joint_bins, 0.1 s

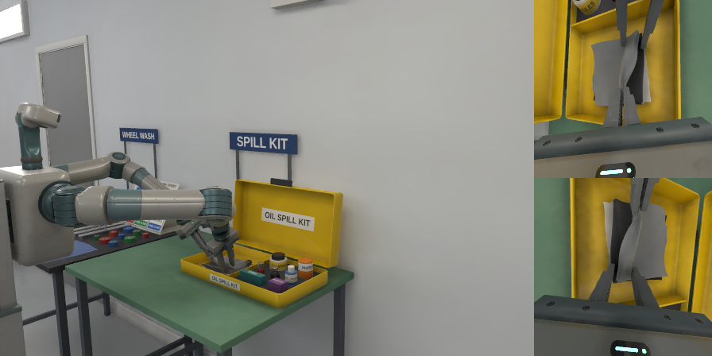R joints 92 51 -114 103 -107 44 -26, 680 -261 47, 38 24 -89, 93 -10 36, 36. L joints 98 6 -119 88 71 -37 13, 692 -135 75, 37 -39 -84, -93 -16 -34, 4. Torso joints 733. Base. Camera -503 -1559 697, 73 66 -16, 67 -74 -1

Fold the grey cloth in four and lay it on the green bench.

128 128 128 128 128 128 128 59 128 128 128 128 128 128 128 13 128 128 128 128
